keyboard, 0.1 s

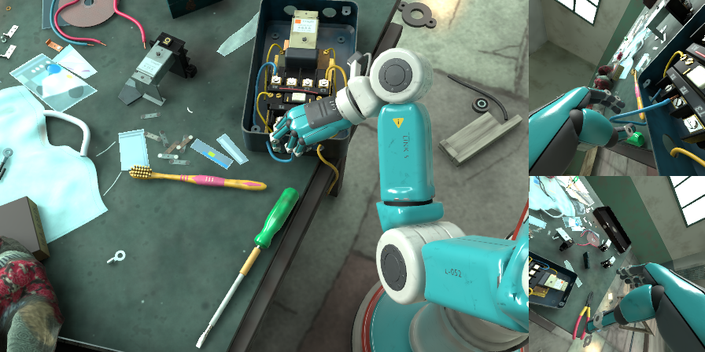R 79 366 527, 0 100 0, -87 0 50, 63, tips 10 -8 81, 14 69 82, 3 70 83, -8 70 80, -19 69 68. L -2 644 337, -31 94 -14, 93 33 16, 22, tips 10 -15 82, 16 -47 82, 4 -47 83, -6 -26 44, -14 -26 39. Camera 719, -5 91 41, 100 6 0

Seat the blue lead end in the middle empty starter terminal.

L> d1 r5
